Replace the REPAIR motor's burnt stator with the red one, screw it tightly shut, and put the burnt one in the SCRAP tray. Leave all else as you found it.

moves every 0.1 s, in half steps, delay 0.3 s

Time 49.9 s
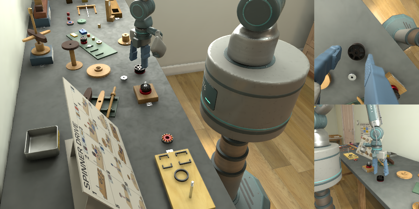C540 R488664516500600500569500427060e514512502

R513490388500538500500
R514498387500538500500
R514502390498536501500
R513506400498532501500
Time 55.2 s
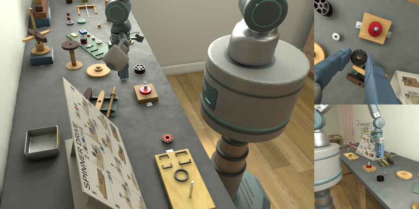C540 R471651473501600500526500403039e515503471

R387500493501502502500
R386502488501502502500
R388502483
R390504475499502503500
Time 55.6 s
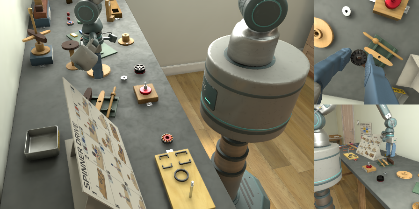C540 R444652473501600500525500403039e506512471

R394504466
R404506448
R418508428
R443506408
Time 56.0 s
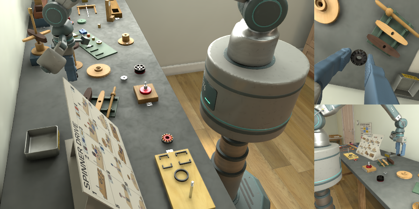C540 R421653470501600500524500403039e495525469

R465502393
R485496385
R501496383
R512494386
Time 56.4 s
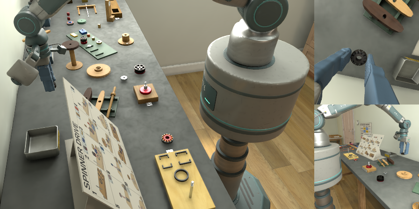C540 R406655454501600500523500403039e488540461

R519494387
R521492387500498500500
R524494388
R526502394
